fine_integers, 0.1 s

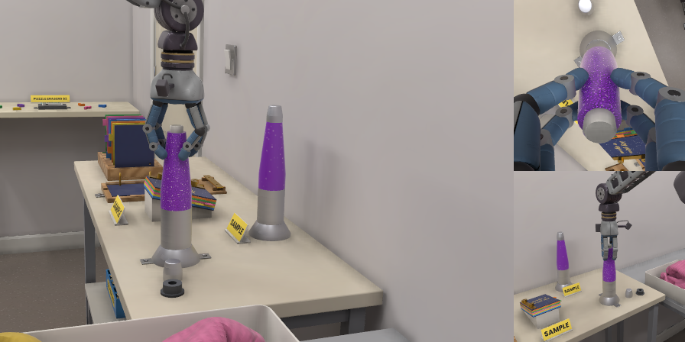R 779 8 212, 0 1 -100, -87 50 1, 20, tips 20 -18 145, 18 19 146, -18 18 146, -18 -19 146. Camera 521 -1115 439, 34 91 -22, 94 -34 4
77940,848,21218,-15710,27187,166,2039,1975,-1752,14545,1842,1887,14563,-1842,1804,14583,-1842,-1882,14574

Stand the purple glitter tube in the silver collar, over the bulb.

77945,852,21219,-15703,27188,145,2269,1976,-1869,14557,1842,1946,14621,-1842,1904,14586,-1842,-1985,14576
